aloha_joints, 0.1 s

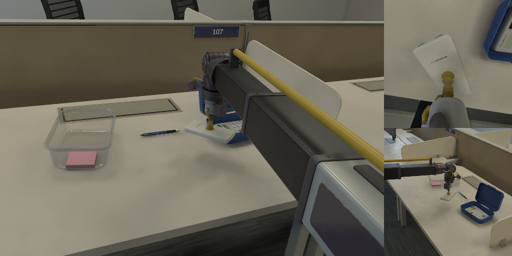R joints 56 89 213 200 0 -89 -40, 554 -738 96, 0 0 -100, -26 -96 0, 0. Torso joints 549. Camera 292 134 544, 31 -84 -44, -92 -37 7
[0.971, 1.559, 0.213, 0.200, -0.006, -1.559, -0.702, 0.00, 0.549]

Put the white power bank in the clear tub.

[0.908, 1.572, 0.224, 0.211, 0.003, -1.571, -0.456, 0.00, 0.549]
